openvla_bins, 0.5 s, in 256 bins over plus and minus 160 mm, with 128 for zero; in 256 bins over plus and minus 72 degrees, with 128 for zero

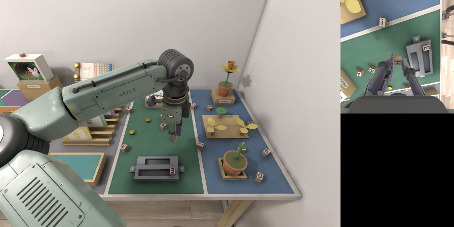R 12 70 549, 0 75 66, -28 64 -72, 21. Base. Camera 513, 0 -75 -66

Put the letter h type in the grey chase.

108 168 110 128 109 111 36 128 128 128
